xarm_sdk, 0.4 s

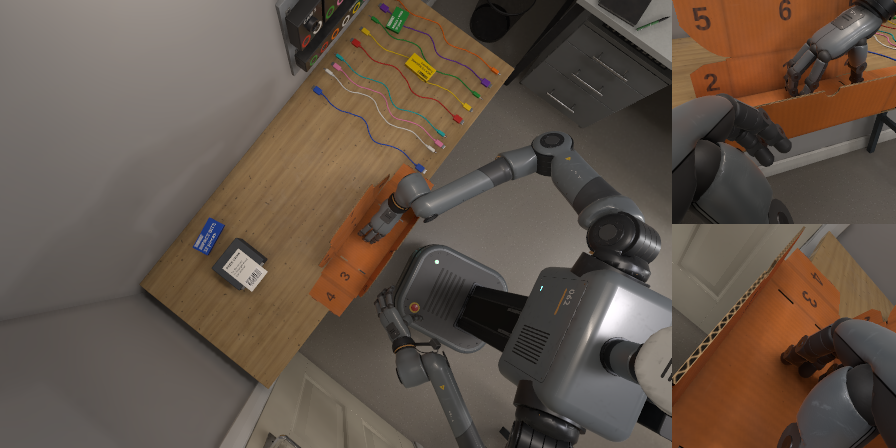R 498 -81 835, 10 0 -99, 19 98 2, 96, tips 16 -12 122, 29 106 124, 6 107 123, -18 109 120. L 343 102 881, -10 -58 -81, -97 23 -4, 96, tips 17 30 113, 28 -91 125, 6 -91 124, -17 -91 121. Base. Camera 583 71 2068, 3 -7 -100, -89 -46 0
right.set_servo_cartesian([498.4, -80.9, 835.3, 178.6, 5.9, 169.1])
right.set_gripper_position(850)
right.move_thumb(15.5, -12.4, 121.9)
right.move_index(29.0, 105.6, 123.6)
right.move_middle(5.6, 106.5, 123.5)
right.move_ring(-18.2, 108.9, 120.0)
left.set_servo_cartesian([342.8, 101.7, 880.6, -177.0, -35.7, -105.1])
left.set_gripper_position(850)
left.move_thumb(16.9, 29.9, 112.7)
left.move_index(27.6, -91.1, 124.6)
left.move_middle(5.6, -90.6, 124.5)
left.move_ring(-16.6, -91.2, 121.1)
base.move(0.0, 0.0, 0.0)

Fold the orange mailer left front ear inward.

right.set_servo_cartesian([495.9, -82.8, 826.8, 179.6, 5.2, 169.3])
right.set_gripper_position(848)
right.move_thumb(17.2, -14.4, 121.5)
right.move_index(29.1, 108.2, 122.4)
right.move_middle(5.6, 108.9, 123.7)
right.move_ring(-18.3, 109.1, 120.0)
left.set_servo_cartesian([372.2, 129.5, 874.7, -180.2, -51.2, -99.2])
left.set_gripper_position(828)
left.move_thumb(16.9, 26.6, 115.5)
left.move_index(27.0, -83.1, 124.7)
left.move_middle(5.6, -83.4, 124.5)
left.move_ring(-16.0, -81.3, 121.1)
base.move(0.1, 0.0, 0.0)
